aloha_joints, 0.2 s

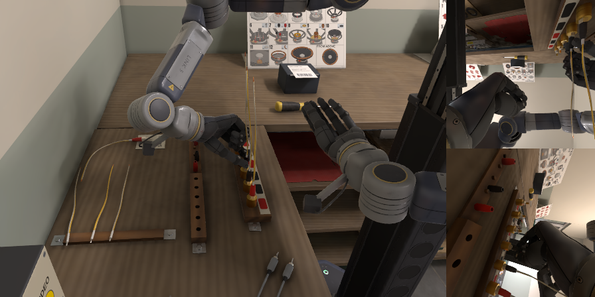R joints 2 80 -118 58 -47 110 -28, 317 -40 65, -70 36 -62, -46 -89 0, 1, tips 14 35 125, 16 58 126, 7 43 74, -10 41 66, -21 39 60. L joints -42 -46 20 127 106 -65 119, 201 -12 196, 34 -82 46, 48 57 66, 0, tips 15 -41 123, 22 -51 126, 4 -50 125, -12 -51 122, -27 -53 109. Torso joints 628. Base. Camera 466 542 493, -14 -82 -56, -99 15 3
[-0.728, -0.801, 0.345, 2.216, 1.842, -1.139, 2.077, 0.00, 0.015, -0.041, 0.123, 0.022, -0.051, 0.126, 0.004, -0.050, 0.125, -0.012, -0.051, 0.122, -0.027, -0.053, 0.109, 0.037, 1.395, -2.066, 1.007, -0.819, 1.917, -0.494, 0.01, 0.014, 0.035, 0.125, 0.016, 0.058, 0.126, 0.007, 0.043, 0.074, -0.010, 0.041, 0.066, -0.021, 0.039, 0.060, 0.628, 0.000, 0.000, 0.000]

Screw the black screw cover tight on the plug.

[-0.728, -0.801, 0.344, 2.217, 1.841, -1.138, 2.078, 0.00, 0.015, -0.044, 0.123, 0.021, -0.048, 0.125, 0.005, -0.049, 0.124, -0.012, -0.051, 0.122, -0.027, -0.053, 0.109, 0.290, 1.378, -2.042, 1.176, -0.712, 1.710, -0.263, 0.00, 0.016, 0.044, 0.121, 0.018, 0.050, 0.122, 0.007, 0.043, 0.071, -0.010, 0.041, 0.063, -0.021, 0.039, 0.056, 0.628, 0.000, 0.000, 0.000]
